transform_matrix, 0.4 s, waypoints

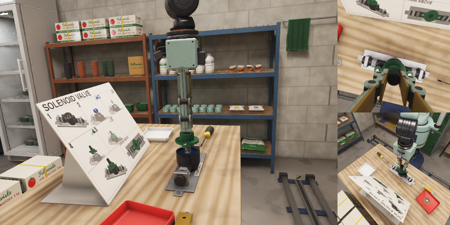R 671 247 157, 0 0 -100, 11 -99 0, 28. Camera 520 949 362, 27 -93 -23, -96 -27 -6
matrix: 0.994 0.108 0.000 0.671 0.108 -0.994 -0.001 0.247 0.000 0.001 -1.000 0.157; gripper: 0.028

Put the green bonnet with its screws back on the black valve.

matrix: 0.994 0.108 -0.002 0.671 0.108 -0.994 0.001 0.247 -0.002 -0.001 -1.000 0.153; gripper: 0.000
